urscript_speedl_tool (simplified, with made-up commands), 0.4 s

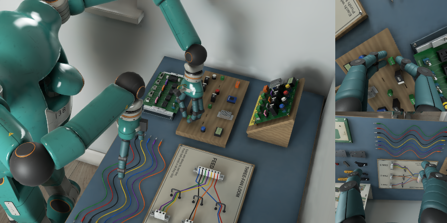R -48 1096 1016, 0 100 0, 24 0 97, 126, tips 0 -75 146, 12 74 147, -12 74 147. L 136 1320 1410, -4 98 -20, -64 13 76, 18, tips 0 18 145, 12 -17 147, -12 -17 147. Base. Camera 1357, 3 68 73, 100 -5 0

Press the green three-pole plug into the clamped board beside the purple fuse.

right: speedl(in_tool([0.000, 0.000, 0.000, 0.00, 0.00, 0.00]), a=5)
right: rq_move(0)
right: set_thumb([0.000, 0.000, 0.000])
right: set_index([0.000, 0.000, 0.000])
right: set_middle([0.000, 0.000, 0.000])
left: speedl(in_tool([-0.001, 0.000, 0.003, 0.00, -0.01, 0.00]), a=5)
left: rq_move(248)
left: set_thumb([0.000, -0.015, -0.001])
left: set_index([0.000, 0.016, 0.000])
left: set_middle([0.000, 0.016, 0.000])
set_base([0.000, 0.000, 0.000])
